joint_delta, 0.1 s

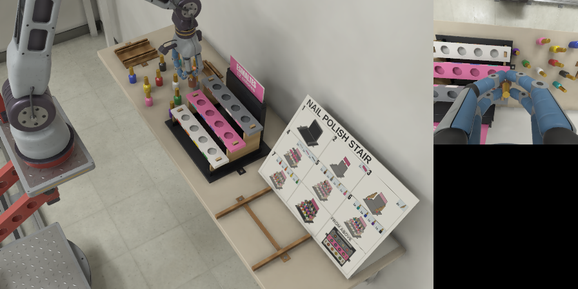R joints 8 16 113 1 51 -103, 728 -63 210, 0 1 -100, -8 100 1, 0, tips 18 -6 146, 18 7 146, -18 13 147, -18 -13 147. Torso joints 453. Base. Camera 186 -1072 1215, 35 54 -77, 84 -54 1

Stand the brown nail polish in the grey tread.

R523544403494555521500t500502499i500496498m500493498r500507498 B500500500
